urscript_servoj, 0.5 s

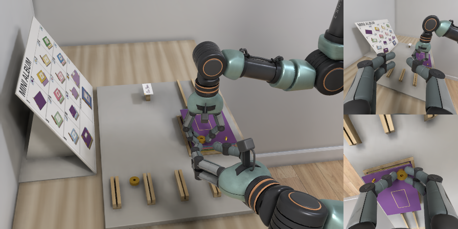R joints -1 -4 106 -4 -105 12, 408 -220 859, -1 0 -100, 97 -23 -1, 14, tips 0 -16 145, 12 16 146, -12 15 146. L joints -1 5 106 79 -76 18, 474 41 1045, 28 -94 -20, -96 -29 0, 23, tips 0 21 145, 12 -20 146, -12 -19 146. Torso joints 812. Base. Camera 669 601 1554, -17 -79 -59, -98 19 3
servoj([-0.0113, -0.0689, 1.8446, -0.0736, -1.8391, 0.2093]) # right
rq_move(227) # right
set_thumb([0.000, -0.016, 0.145]) # right
set_index([0.012, 0.016, 0.146]) # right
set_middle([-0.012, 0.015, 0.146]) # right
servoj([-0.0185, 0.0863, 1.8452, 1.3802, -1.3235, 0.3228]) # left
rq_move(208) # left
set_thumb([0.000, 0.021, 0.145]) # left
set_index([0.012, -0.020, 0.146]) # left
set_middle([-0.012, -0.019, 0.146]) # left
set_torso([0.812])
set_base([0.000, 0.000, 0.0000])

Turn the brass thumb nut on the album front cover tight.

servoj([-0.0101, -0.0679, 1.8412, -0.0685, -1.8314, 1.3533]) # right
rq_move(255) # right
set_thumb([0.000, 0.006, 0.134]) # right
set_index([0.012, 0.000, 0.139]) # right
set_middle([-0.012, 0.000, 0.139]) # right
servoj([-0.0179, 0.0856, 1.8451, 1.3789, -1.3240, 0.3234]) # left
set_base([0.000, 0.000, 0.0001])
